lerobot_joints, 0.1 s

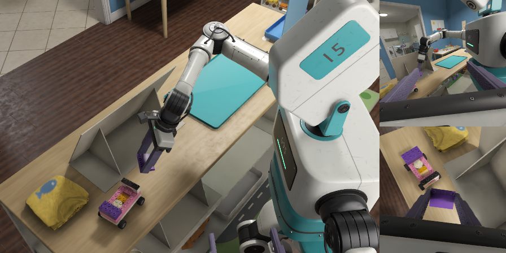R joints 102 43 -101 112 -106 71 61, 528 -149 118, 43 8 -90, 20 -98 1, 63. L joints -7 46 39 123 -38 89 -47, 281 224 303, 5 -100 -7, -100 -5 0, 128. Torso joints 330. Base. Camera 422 625 1099, -4 -68 -73, -100 5 0
{"right_j1.pos": 102.0, "right_j2.pos": 42.9, "right_j3.pos": -101.3, "right_j4.pos": 112.0, "right_j5.pos": -106.1, "right_j6.pos": 70.9, "right_j7.pos": 61.1, "right_grip.pos": 49, "left_j1.pos": -7.1, "left_j2.pos": 45.8, "left_j3.pos": 39.3, "left_j4.pos": 123.3, "left_j5.pos": -37.6, "left_j6.pos": 89.3, "left_j7.pos": -47.1, "left_grip.pos": 100, "t1.pos": 330.0, "forward.pos": 0.0, "left.pos": 0.0, "turn_left.pos": 0.0}

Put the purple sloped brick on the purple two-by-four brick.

{"right_j1.pos": 100.0, "right_j2.pos": 35.8, "right_j3.pos": -99.4, "right_j4.pos": 99.5, "right_j5.pos": -99.5, "right_j6.pos": 64.1, "right_j7.pos": 39.0, "right_grip.pos": 41, "left_j1.pos": -7.2, "left_j2.pos": 45.7, "left_j3.pos": 39.2, "left_j4.pos": 123.3, "left_j5.pos": -37.6, "left_j6.pos": 89.3, "left_j7.pos": -47.3, "left_grip.pos": 100, "t1.pos": 330.5, "forward.pos": 0.0, "left.pos": 0.0, "turn_left.pos": 0.0}
